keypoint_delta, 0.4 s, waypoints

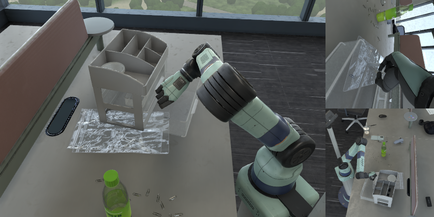R -7 667 782, -55 80 25, -46 -4 -89, 0, tips 18 35 106, 19 54 108, 7 44 68, -10 41 61, -21 40 55. Camera 776, 0 66 75, 100 0 0

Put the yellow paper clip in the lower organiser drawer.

R522528549528515500521515493t500502499i500497498r500499501l500500500
